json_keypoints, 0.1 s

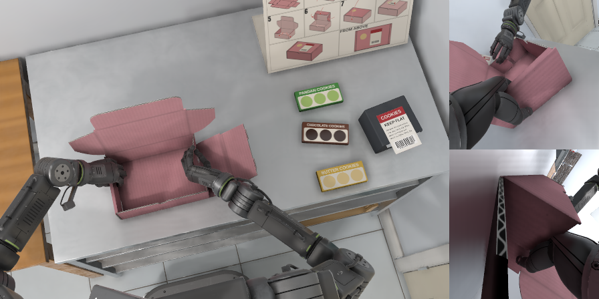R 487 -104 64, 96 -1 -27, 1 100 -1, 1, tips 14 34 103, 17 49 106, 5 48 107, -11 40 102, -24 43 91. L 468 122 24, 0 -5 -100, -1 100 -5, 4, tips 14 -33 103, 20 -48 104, 3 -49 103, -11 -50 101, -22 -50 92. Base. Camera 83 -89 1402, 28 -7 -96, -23 -97 0
{"right": {"points": [371.9, -102.8, 96.5, 487.4, -114.5, 64.2, 487.5, -93.1, 64.0], "thumb": [13.9, 34.3, 103.3], "index": [16.6, 48.6, 106.2], "middle": [5.0, 48.0, 106.7], "ring": [-10.6, 39.5, 102.4], "little": [-23.6, 42.7, 91.3]}, "left": {"points": [468.0, 128.1, 143.4, 468.2, 133.7, 22.9, 468.4, 110.2, 24.1], "thumb": [13.9, -32.8, 102.9], "index": [19.6, -48.4, 104.3], "middle": [3.3, -49.5, 102.9], "ring": [-10.6, -49.5, 101.2], "little": [-22.4, -49.9, 91.7]}, "base": [0.0, 0.0, 0.000]}

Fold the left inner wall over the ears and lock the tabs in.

{"right": {"points": [371.6, -103.5, 96.1, 487.9, -118.7, 67.1, 488.1, -89.7, 67.1], "thumb": [13.9, 29.3, 103.3], "index": [16.6, 53.6, 106.2], "middle": [6.0, 54.0, 106.7], "ring": [-10.6, 46.5, 102.4], "little": [-24.6, 48.7, 91.3]}, "left": {"points": [468.6, 127.1, 139.0, 468.4, 130.7, 18.7, 468.5, 110.8, 19.7], "thumb": [16.8, -63.6, 84.9], "index": [16.4, -30.0, 95.3], "middle": [3.5, -45.6, 101.2], "ring": [-10.3, -47.1, 100.3], "little": [-21.9, -48.7, 91.4]}}
